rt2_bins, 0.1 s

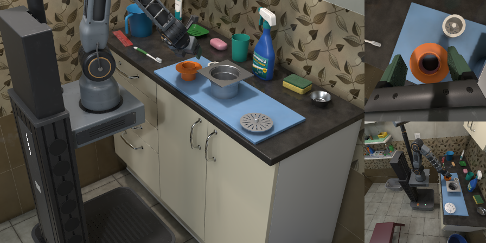R 438 -13 123, 59 34 -73, 50 -87 0, 76. Base. Camera -567 -1389 965, 48 67 -56, 82 -58 0

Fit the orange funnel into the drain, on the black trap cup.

0 129 128 124 128 128 128 66 128 128 128
